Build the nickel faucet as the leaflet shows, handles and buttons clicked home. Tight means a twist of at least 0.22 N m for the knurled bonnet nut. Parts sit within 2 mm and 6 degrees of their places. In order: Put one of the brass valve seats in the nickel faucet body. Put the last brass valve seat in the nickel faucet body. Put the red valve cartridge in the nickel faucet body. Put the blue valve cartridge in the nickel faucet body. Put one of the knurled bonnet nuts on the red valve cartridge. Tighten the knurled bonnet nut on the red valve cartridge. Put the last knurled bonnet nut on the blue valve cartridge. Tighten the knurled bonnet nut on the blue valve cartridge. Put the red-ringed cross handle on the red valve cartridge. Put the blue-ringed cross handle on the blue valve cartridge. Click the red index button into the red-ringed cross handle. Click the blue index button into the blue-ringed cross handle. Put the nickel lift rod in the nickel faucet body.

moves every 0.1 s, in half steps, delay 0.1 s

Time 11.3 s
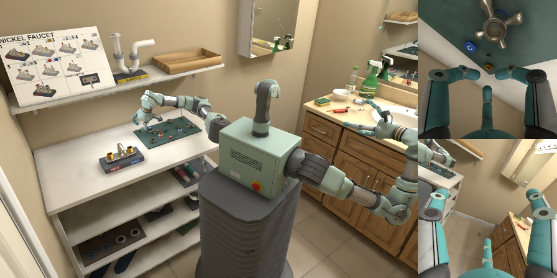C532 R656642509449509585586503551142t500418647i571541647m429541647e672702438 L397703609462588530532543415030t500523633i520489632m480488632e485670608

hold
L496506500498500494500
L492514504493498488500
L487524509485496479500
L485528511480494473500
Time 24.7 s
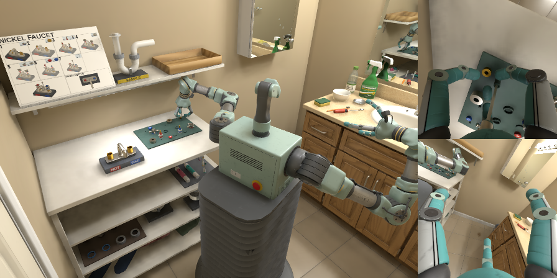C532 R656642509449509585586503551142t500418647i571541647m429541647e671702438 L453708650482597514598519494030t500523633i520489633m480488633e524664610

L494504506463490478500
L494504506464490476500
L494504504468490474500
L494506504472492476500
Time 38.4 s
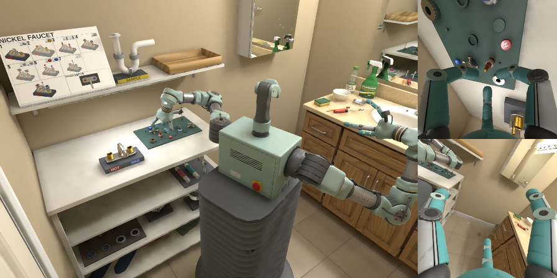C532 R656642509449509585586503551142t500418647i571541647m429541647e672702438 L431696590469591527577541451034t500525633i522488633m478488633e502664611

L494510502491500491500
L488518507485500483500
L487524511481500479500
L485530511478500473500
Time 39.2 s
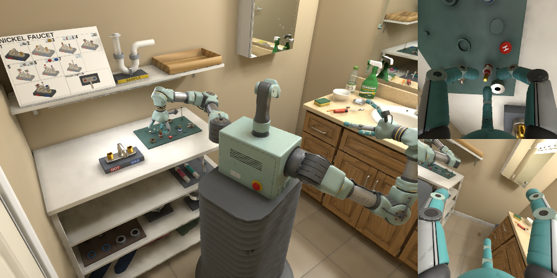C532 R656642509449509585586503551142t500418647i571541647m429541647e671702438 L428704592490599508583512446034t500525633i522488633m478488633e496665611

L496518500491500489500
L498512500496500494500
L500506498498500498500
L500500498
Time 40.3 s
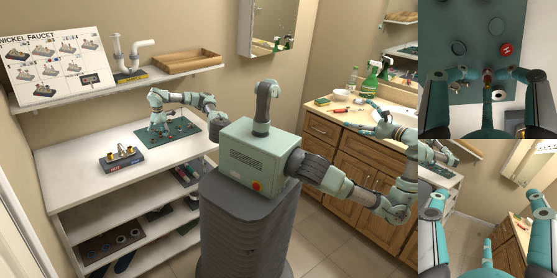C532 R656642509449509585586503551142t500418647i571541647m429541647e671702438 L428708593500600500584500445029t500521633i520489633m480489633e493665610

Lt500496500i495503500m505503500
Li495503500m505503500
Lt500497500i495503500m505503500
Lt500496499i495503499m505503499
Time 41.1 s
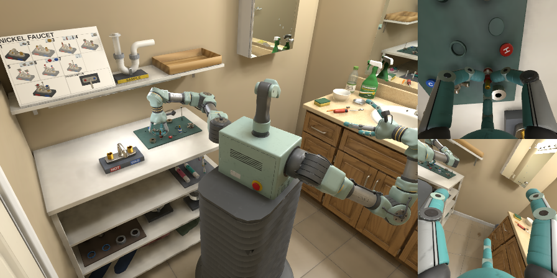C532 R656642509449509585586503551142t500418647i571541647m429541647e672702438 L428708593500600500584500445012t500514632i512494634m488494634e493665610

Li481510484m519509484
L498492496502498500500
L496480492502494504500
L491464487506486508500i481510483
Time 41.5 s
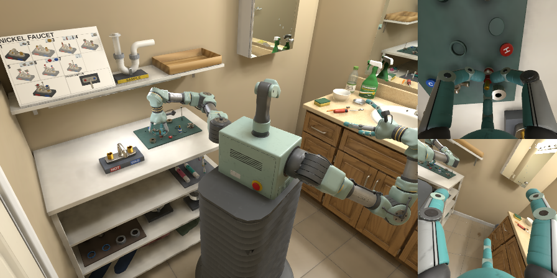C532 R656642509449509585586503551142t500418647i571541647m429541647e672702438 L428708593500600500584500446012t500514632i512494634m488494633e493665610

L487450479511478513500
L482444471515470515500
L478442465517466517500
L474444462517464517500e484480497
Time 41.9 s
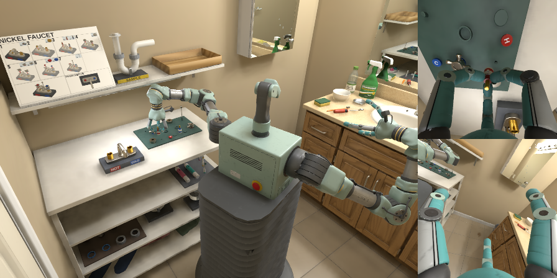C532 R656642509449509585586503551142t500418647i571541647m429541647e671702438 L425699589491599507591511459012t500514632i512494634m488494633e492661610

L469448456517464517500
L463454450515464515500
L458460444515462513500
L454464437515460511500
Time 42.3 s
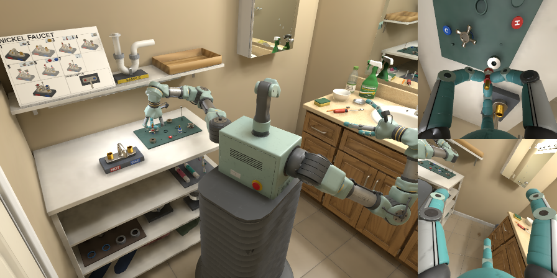C532 R656642509449509585586503551142t500418647i571541647m429541647e671702438 L420691582480597513595522480012t500514632i512494634m488494633e487656609

L450468433513460511500
L447470429513460509500
L445470427512460507500
L443470425512458503500t500490494i480509483m520508483e430488468
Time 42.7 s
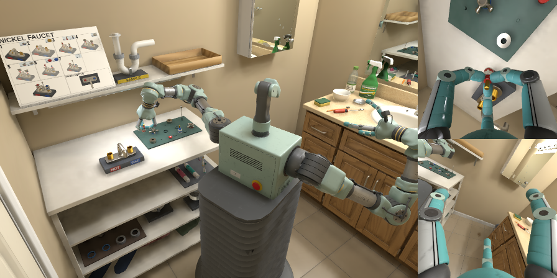C532 R656642509449509585586503551142t500418647i571541647m429541647e671702438 L409684569469594515595530510012t500514632i512494634m488494633e477652605

L441470426510458499500
L441470426508458496500
L441470426508458494500
L441470426507458492500
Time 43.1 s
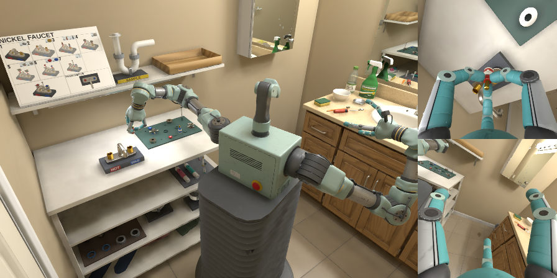C532 R656642509449509585586503551142t500418647i571541647m429541647e671702438 L399679555466593512589528537012t500514632i512493634m488494633e463649598

L443472427505460488500
L448478433503462486500
L454484443503466486500
L461488452503468488500e436534438
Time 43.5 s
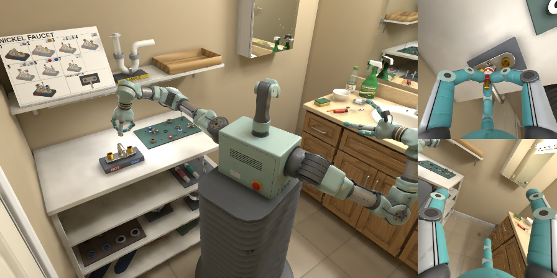C532 R656642509449509585586503551142t500418647i571541647m429541647e671702438 L389675543471596507578519559012t500513632i512493634m488494633e448648587

L474498470501476488500e449542453
L483504481499484490500t500491495i480509482m520508482e466540464
L487500485500488494500e476526473
Re502500500 L489496481502490496500e478512475
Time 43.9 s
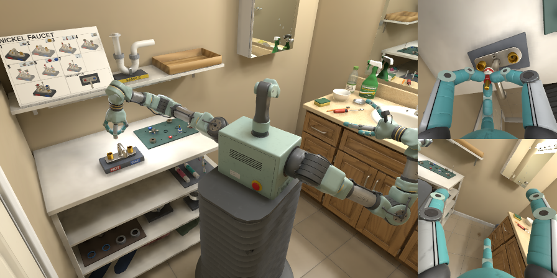C532 R656642509449509585586503551142t500418647i571541647m429541647e671702438 L384675538478597504571513570012t500514632i512493634m488494633e439654578

L489496479502490496500e482504475
L489498479502490494500e485498479
Re500500500 L487496481502488494500e487490481
L485502481501484490500e487490479
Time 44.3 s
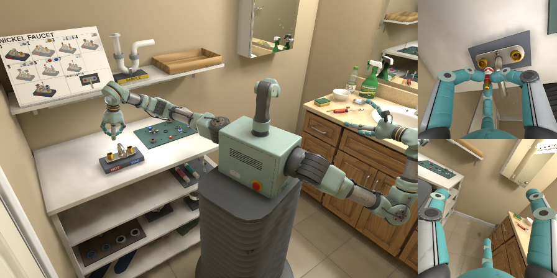C532 R656642509449509585586503551142t500418647i571541647m429541647e671702438 L382675534481598503566511574012t500514632i512493634m488494633e435656573

L481510477501476484500e482490469
L478522473501470478500e478490461
L478530473501470478500e480488463
L483532477499476482500t500492496i479508481m521508482
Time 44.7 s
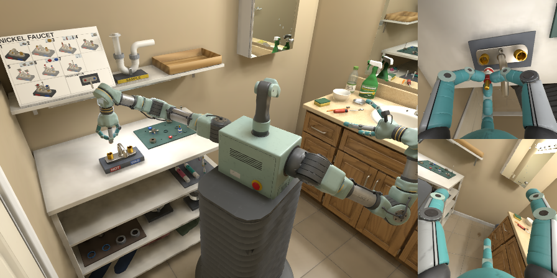C532 R656642509449509585586503551142t500418647i571541647m429541647e671702438 L379678531491600501555504583012t500514632i512493634m488494633e432654568

L487528485499484488500
L493522490499490492500
L496516494i482508484m519507484
L498512494500498498500
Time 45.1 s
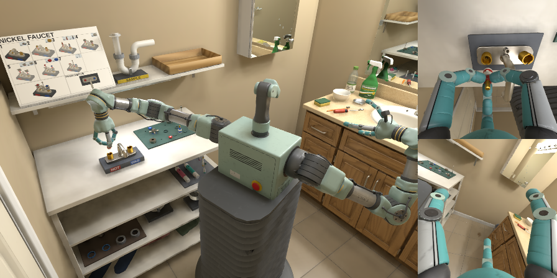C532 R656642509449509585586503551142t500418647i571541647m429541647e671702438 L377683528499600500546500589009t500513632i510494632m490494632e430654564

L498508496
L500506496
L500502498
L500502498
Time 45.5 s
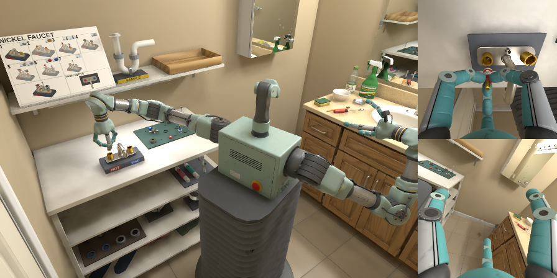C532 R656642509449509585586503551142t500418647i571541647m429541647e671702438 L377685528500600500546500589009t500513632i510494632m490494632e429655564

hold
hold
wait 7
L492512504498502500500
L487524511498506498500
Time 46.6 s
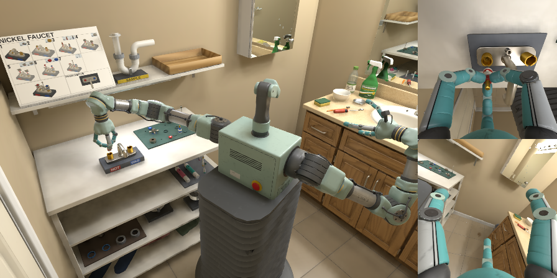C532 R656642509449509585586503551142t500418647i571541647m429541647e671702438 L377685528500600500546500589009t500513632i510494632m490494632e430655564

L487532513
L492528506498504500500
L496526500
L500524498
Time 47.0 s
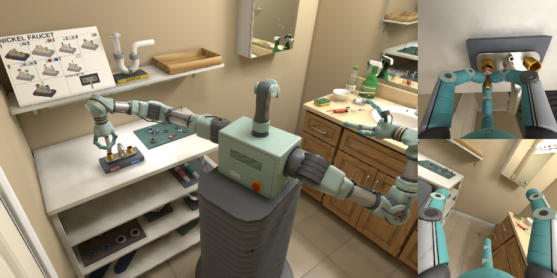C532 R656642509449509585586503551142t500418647i571541647m429541647e671702438 L375691530500600499548501587009t500513632i510494632m490494632e430657565

L500526498
L500524498
L500516498
Li483508485m518507484
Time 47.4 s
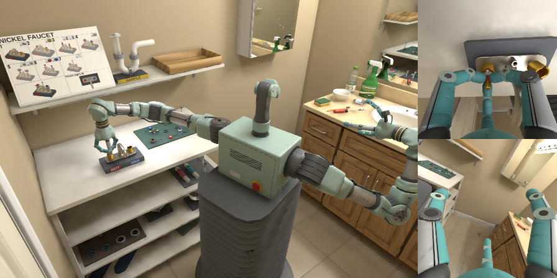C532 R656642509449509585586503551142t500418647i571541647m429541647e671702438 L375696530500600498549501587009t500513632i510494632m490494632e431658566

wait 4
L500500498
hold
hold
Lt500494497i487506490m514506489
Lt500498499i495502497m505502497
Lt500501500i501500500m499500500
Lt500502500i502499500m498499500
Lt500504500i503498500m497498500
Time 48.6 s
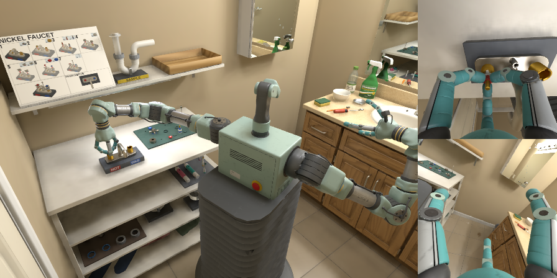C532 R656642509449509585586503551142t500418647i571541647m429541647e671702438 L375697530500600498549502587011t500514632i511493632m489494632e431658567

Lt500505500i503498500m497498500
Lt500512502i510494500m490494500
Lt500508501i512493501m491495501
Li508496501m494496501
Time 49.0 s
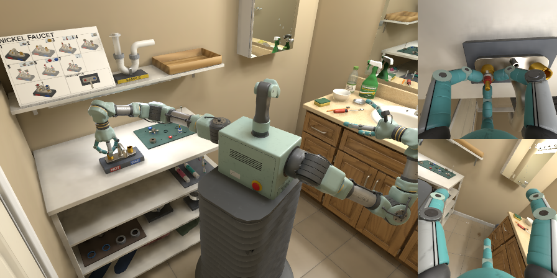C532 R656642509449509585586503551142t500418647i571541647m429541647e671702438 L375697530500600498549502587027t500523633i518490632m482490632e431659567

L500498498i502499501
L500496498
L500478498
L502454500502502502500
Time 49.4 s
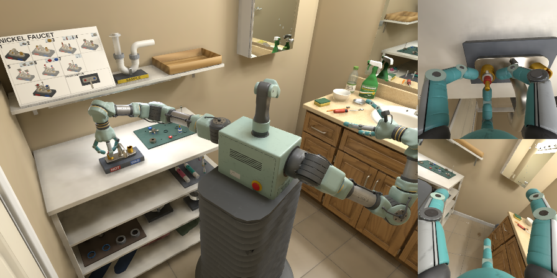C532 R656642509449509585586503551142t500418647i571541647m429541647e671702438 L375697530500600498549502587035t500525633i522487633m478487633e431659567

L515430509503508510500
L529418522503514522500
L551422539506520530500
L565434550506522534500
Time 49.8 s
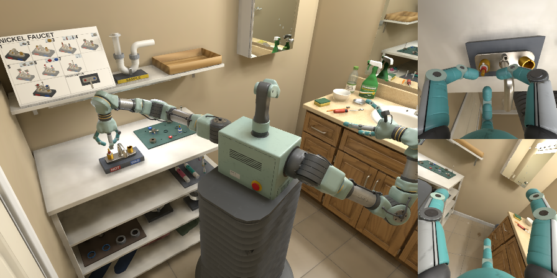C532 R656642509449509585586503551142t500418647i571541647m429541647e671702438 L378684533491600500553505584035t500525633i522487633m478487633e433656569

L580458563506524532500
L591478572506526526500
L597498578507526520500e596506590
L599508578507524514500e606500588
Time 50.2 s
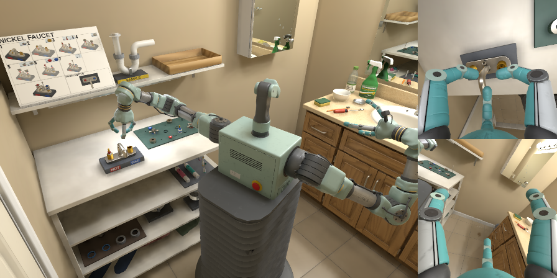C532 R656642509449509585586503551142t500418647i571541647m429541647e671702438 L393677546472596507564513575035t500525633i522487633m478487633e445657585

L599516578507522510500e615492583
L599518578506520506500e621488575
L599520580506520504500e624490564
L599520580504522500500
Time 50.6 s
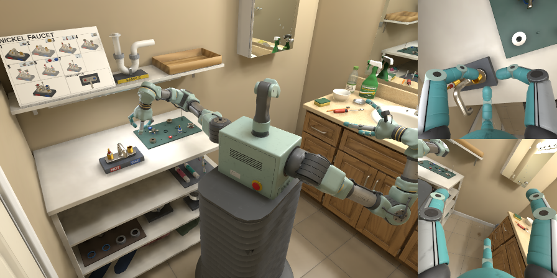C532 R656642509449509585586503551142t500418647i571541647m429541647e671702438 L411680561467593515573515566035t500525633i522487633m478487633e465657600

L597520580504522498500
L595520580504522496500
L595518580504522494500
L597518580503524492500e624512520
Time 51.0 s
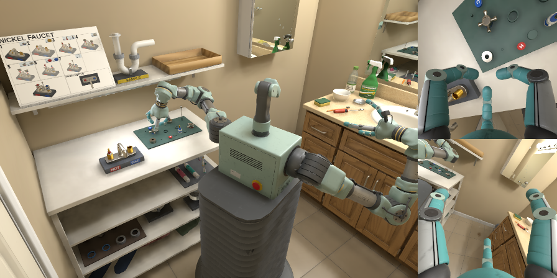C532 R656642509449509585586503551142t500418647i571541647m429541647e671702438 L429684577470593522582513556035t500525633i522487633m478487633e488657609

L597516580503526492500
L595518580502526494500
L591520580502530498500
L581524575502530502500
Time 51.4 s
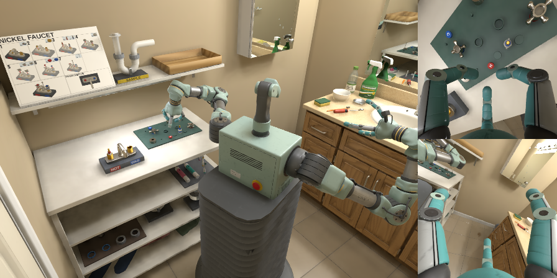C532 R656642509449509585586503551142t500418647i571541647m429541647e671702438 L447688592478594527590509541035t500525633i522487633m478487633e510659612

L552530557502524502500
L522536537e544538491
L501528518500506500500
L497516508
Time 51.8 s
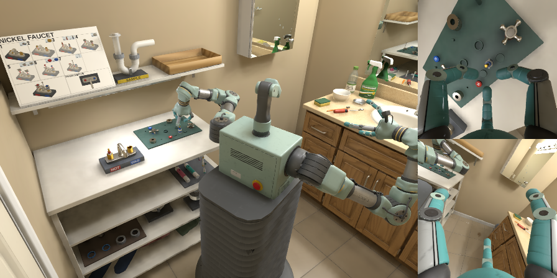C532 R657642509449509585586503551142t500418647i571541647m429541647e671702438 L457694602480593530595510530035t500525633i522487633m478487633e526664610

hold
hold
hold
hold
hold
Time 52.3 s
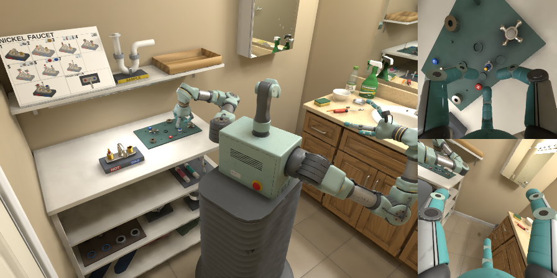C532 R656642509449509585586503551142t500418647i571541647m429541647e671702438 L456695603481593530595510528035t500525633i522487633m478487633e527666610

hold
hold
L498498498
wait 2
L494506502494500496500
L492516506487500491500
L489528511477500485500
L487536513471500482500
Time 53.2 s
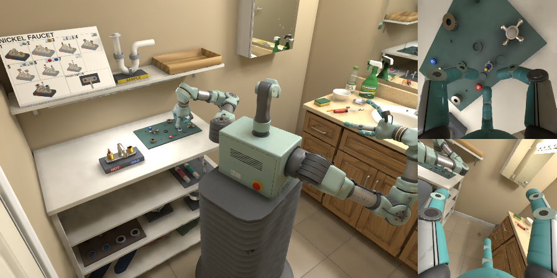C532 R656642509449509585586503551142t500418647i571541647m429541647e671702438 L456697604483595527596509528035t500525633i522487633m478487633e526667610

L487540513467500480500
L491538511469500480500
L494532506475500484500
L496524502483500489500
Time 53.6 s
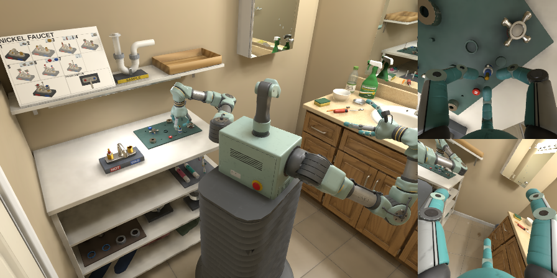C532 R656642509449509585586503551142t500418647i571541647m429541647e671702438 L454704606495600508596503527035t500525633i522487633m478487633e522668611

L498516500
L500506500498500498500
L500502498
hold
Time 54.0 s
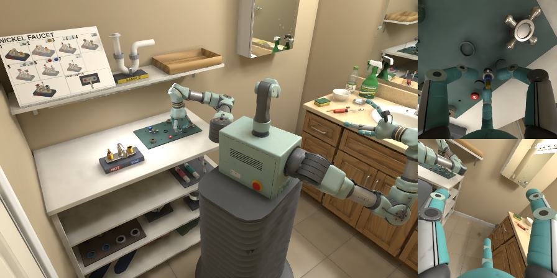C532 R656642509449509585586503551142t500418647i571541647m429541647e671702438 L454708606500600500596500527035t500525633i522487633m478487633e520670611

hold
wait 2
Lt500494500i496503500m504503500
hold
Lt500495500i496503500m504503500
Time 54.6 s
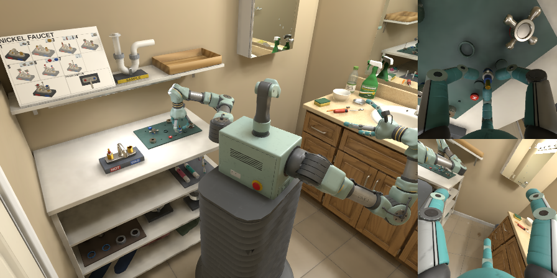C532 R656642509449509585586503551142t500418647i571541647m429541647e671702438 L454708606500600500596500527030t500522633i520489633m480488633e520670611

Lt500497500i495502500m505503500
Lt500497500i495502500
Lt500497500i495502500m505503500
Lt500496500i495503500m505503500
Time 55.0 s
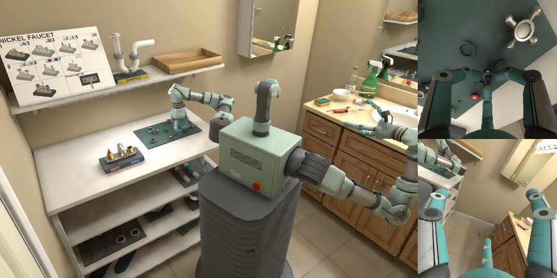C532 R656642509449509585586503551142t500418647i571541647m429541647e671702438 L454708606500600500596500527018t500517633i515491633m485492633e520670611

Lt500496500i496503500m505503500
Lt500498500i498501500m502501500
Lt500496496i493504494m507504494
Lt500492493i487507488m513507488
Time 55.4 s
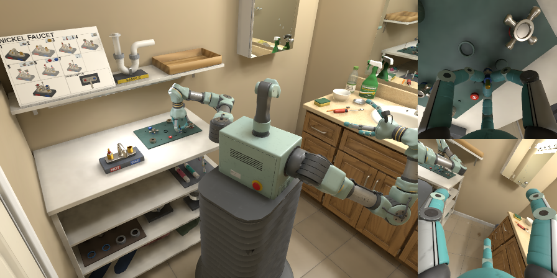C532 R656642509449509585586503551142t500418647i571541647m429541647e671702438 L454708606500600500596500527013t500515633i512493634m488493634e520670611

Lt500489491i482510483m518510483
L496488496502498500500t500489493i482510484m518509484
L491470491504494502500
L483446477510488507500e486476503
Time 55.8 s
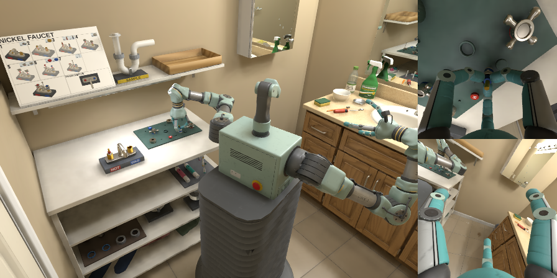C532 R656642509449509585586503551142t500418647i571541647m429541647e671702438 L454707606500600501596500528012t500514631i512493633m488494633e520669611

L472426464519482513500
L456420445523474519500
L441428428523470519500
L428446412519468519500
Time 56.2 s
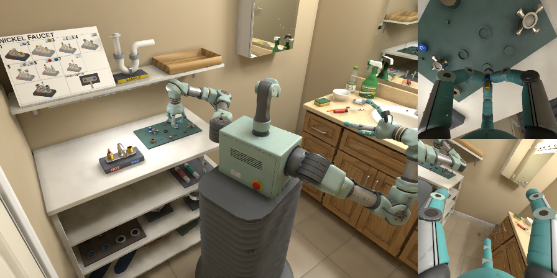C532 R656642509449509585586503551142t500418647i571541647m429541647e671702438 L448695599490599512592504540012t500514631i512493633m488494633e516663611

L420466405515470517500e408492498
L416480403511470515500e395502491
L414486401507472512500t500490494i482509484m519509484e387502485
L414488401504472508500e386494477
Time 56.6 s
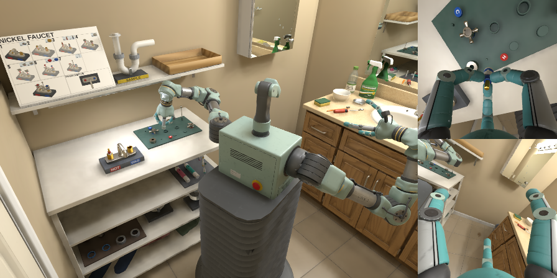C532 R656642509449509585586503551142t500418647i571541647m429541647e671702438 L433688582477596518581509557012t500514631i512493633m488494633e499660611

L414488399502472502500e382492469
L414488401498470496500
L414488401496470492500
L416486405493470486500
